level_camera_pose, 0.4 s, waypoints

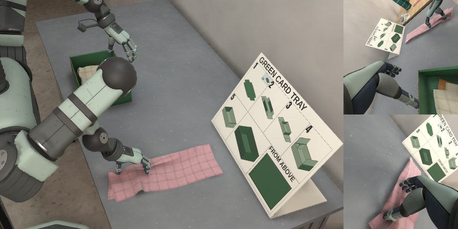R -104 966 789, -1 100 1, 96 1 27, 72, tips 13 -3 105, 18 81 105, 3 82 105, -10 82 102. L -166 811 1178, 0 100 1, -89 0 45, 79, tips 13 6 104, 17 -85 105, 3 -85 105, -10 -86 102. Base. Camera 982, 1 68 73, 100 -2 0
R474741447499600501596501527072t500500500i500500500m500500500r500500500 L459703544500600501411500545079t500500500i500500500m500500500r500500500 B500500500

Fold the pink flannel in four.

R474743447499600501596501527072m499500500 L459703544501600501411500545079t500500501i500499500
